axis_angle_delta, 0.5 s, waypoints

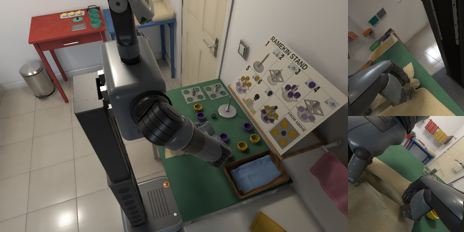R 344 115 16, 1 1 -100, -1 100 1, 17, tips 18 32 122, 25 66 124, 6 67 124, -14 65 121. L 189 113 16, 0 -1 -100, 1 100 -1, 20, tips 17 -31 122, 25 -67 124, 6 -68 124, -14 -66 121. Base. Camera 5 -607 1148, 18 62 -77, 95 -30 -1

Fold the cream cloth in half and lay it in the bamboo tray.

right position: 0.0 -0.1 -0.2; rotation: -0.71 -0.51 0.48 0.1; gripper: 4.0; thumb: -0.2 -1.6 0.1; index: 0.0 0.8 0.1; middle: 0.0 0.6 0.0; ring: -0.1 0.6 0.0
left position: 0.0 0.2 -0.2; rotation: 0.98 0.21 0.05 0.3; gripper: 4.0; thumb: 0.0 1.3 0.1; index: 0.1 -0.8 0.1; middle: 0.0 -0.4 0.1; ring: 0.0 -0.6 0.0
